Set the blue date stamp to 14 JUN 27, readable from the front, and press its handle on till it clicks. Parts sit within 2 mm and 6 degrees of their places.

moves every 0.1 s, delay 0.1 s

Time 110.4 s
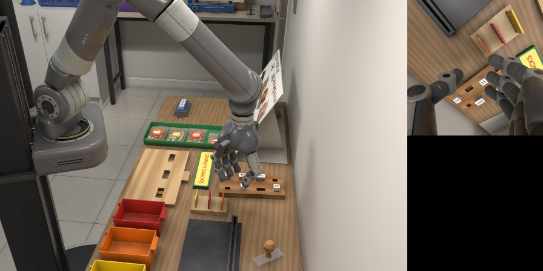C531 R523677491499600502433498574038t500468676i530529678m500529678r470529678e447546504

R516500448499508499500
R516500448499507500500
R517500448499507500500
R517500449499507499500
R516500448499508499500
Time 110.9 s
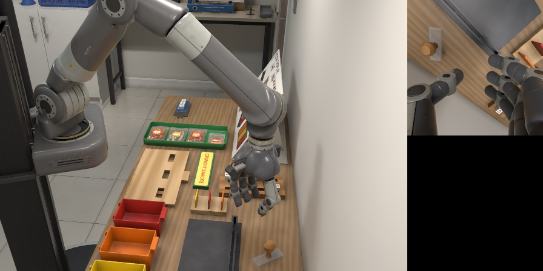C531 R533677462499600501444499583038t500468676i530529678m500529678r470529678e454554493

R514502452499507499500
R513505460499506499500
R509507473499504499500
R504509486
R501508495500501499500
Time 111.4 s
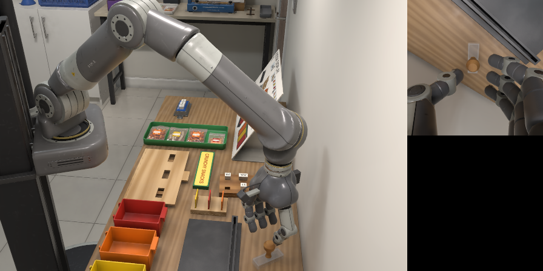C531 R539680441500600500454500589038t500468676i530529678m500529678r470529678e461565482

hold
R500501501499500500500
hold
R500500501500500500500
R500504500
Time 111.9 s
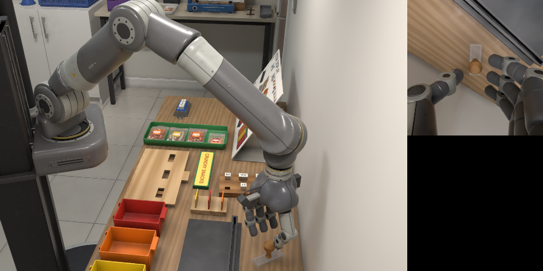C531 R539681441500600500454500589038t500468676i530529678m500529678r470529678e462566482

R500511500500499500500
R500516501
R500516500
R500512500e505505501
R500509500
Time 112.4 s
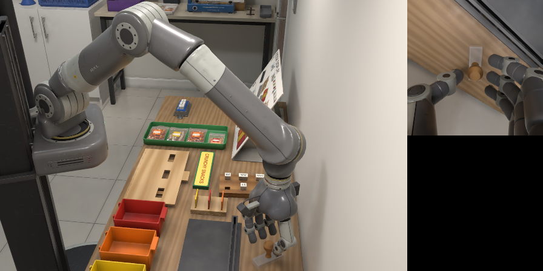C531 R539688441500600500453500588038t500468676i530529678m500529678r470529678e464568481

R500505501
hold
hold
R500500500t500504500i500496500m500496500r500496500
Rt500505500i500490500m500490500r500490500
Rt500505500i500495500r500495500
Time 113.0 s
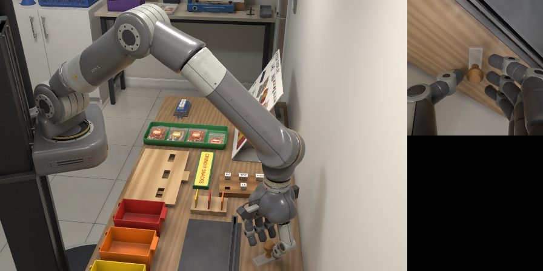C531 R539690441500600500453500588037t500469676i530529678m500529678r470529678e465569481

Rt500505500i500495500m500495500r500495500
Rt500501500i500499500m500500499r500499500
Rt500504498m500499499r500498499
R500499500t500504498i500499499m500497499
R500494500t500505498i500498499m500496499r500498499
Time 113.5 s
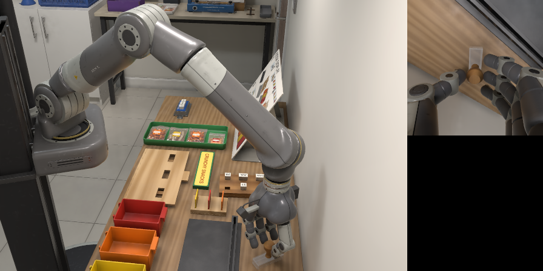C531 R539690441500600500453500588027t500473676i530522678m500524678r470522678e465569481

R500488500m500495499
R500481500t500503500
R500477500
R500478500
R500484500t500503499
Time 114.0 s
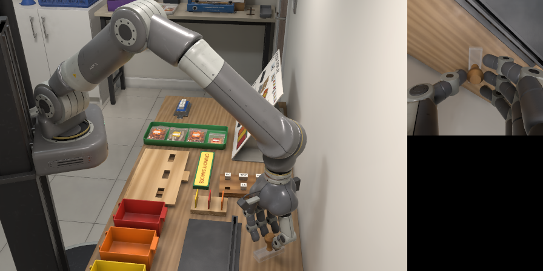C531 R539682441500600500453500589026t500474676i530520677m500524678r470520677e462566482

R500491500
hold
hold
hold
R499494504500499500500
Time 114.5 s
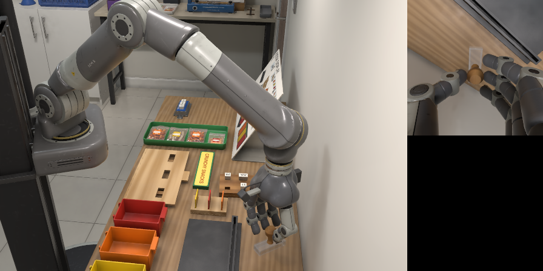C531 R539678441500600500453500588026t500475675i530520677m500524678r470520677e461565483

R497487509500498500500
R494485520500497500500
R490488532500496500500
R487493543500494501500
R485497549500493501500
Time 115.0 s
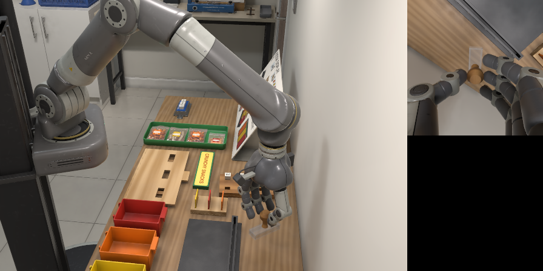C531 R536672452500600500449500586026t500475675i530520677m500524678r470520677e457558487

R485499551500493500500
R485500552501494500500
R484499552501494501500
R484500551500493501500
R485500551500493501500
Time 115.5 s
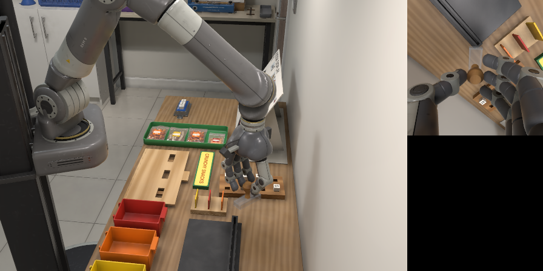C531 R527672480500600500438500578026t500475675i530520677m500524678r470520677e449548499

R485500551501494501500
R485499551501494500500
R484499551501493500500
R484499552501493501500
R485500551500494501500
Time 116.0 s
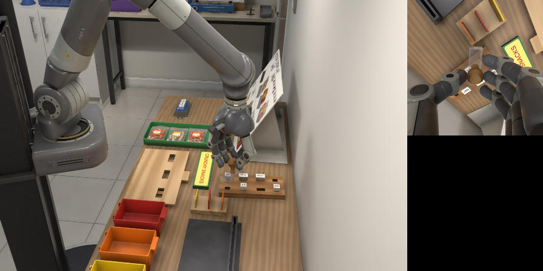C531 R519672508500600500428500570026t500475675i530520677m500524678r470520677e441542509

R485501551500494501500
R484500551501493500500
R484500552501493500500
R484499551500493500500
R485499551500493500500
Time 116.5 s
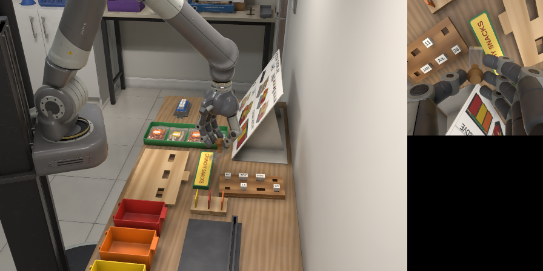C531 R509672539500600500419500559026t500475675i530520677m500524678r470520677e436539519

R485500551501493501500
R485500551501494501500
R485500552501494500500
R484500552500493500500
R484500551500493500500i500499500m500494498r500499500
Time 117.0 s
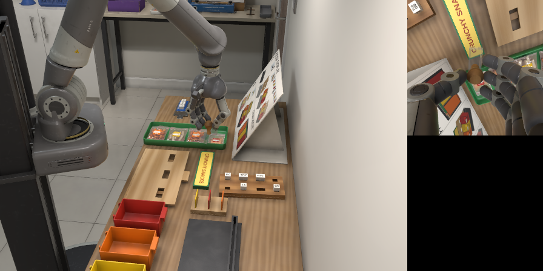C531 R502672565499600500413499550026t500475675i530520677m500524678r470520677e436540525

R485500551501494500500
R485500551501494501500e505505520
R484500551501493501500e506506521
R484500551501493500500
R485500550500493500500
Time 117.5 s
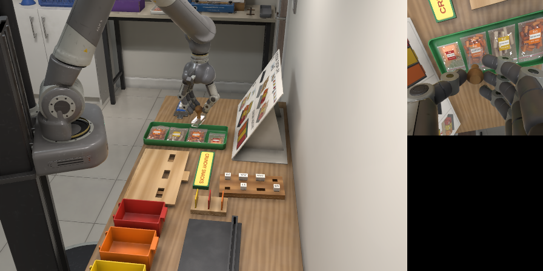C531 R493672594499600500408499538026t500474675i530519677m500523678r470519677e439542536

R485499551500493500500
R484500552501494500500
R484500551501494500500
R485500551501493500500
R485500552501493500500
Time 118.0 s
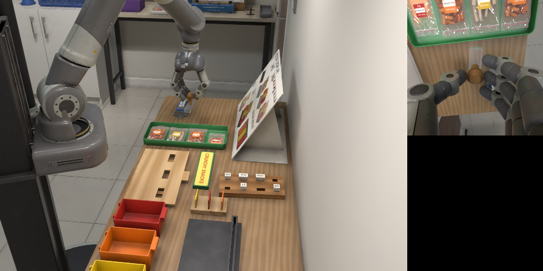C531 R484672625498600500403498525026t500474675i530519677m500523678r470519677e445550551

R484501551501494500500
R485504549500494500500
R488510540500494500500
R491516529501495500500
R496515515
